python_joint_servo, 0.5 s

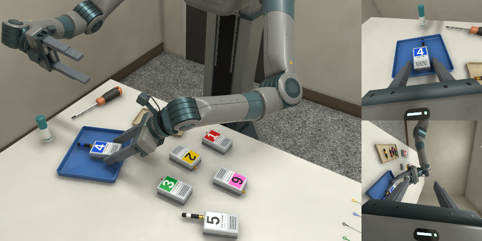R joints 56 13 -28 60 -69 85 30, 714 20 214, -17 97 -15, 17 18 97, 80. L joints 42 32 -34 81 77 -63 139, 760 173 25, 39 -66 -64, -86 -50 -1, 68. Torso joints 675. Camera 1135 745 702, -58 -49 -65, -65 76 0
right.servo_j([0.979, 0.219, -0.496, 1.051, -1.207, 1.488, 0.531])
right.gripper.move(0.080)
left.servo_j([0.737, 0.565, -0.588, 1.421, 1.345, -1.101, 2.434])
left.gripper.move(0.068)
torso.move(0.675)

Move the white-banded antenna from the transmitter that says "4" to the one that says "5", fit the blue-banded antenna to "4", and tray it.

right.servo_j([0.977, 0.220, -0.496, 1.056, -1.207, 1.487, 0.533])
left.servo_j([0.798, 0.627, -0.555, 1.538, 1.371, -1.199, 2.552])
left.gripper.move(0.084)
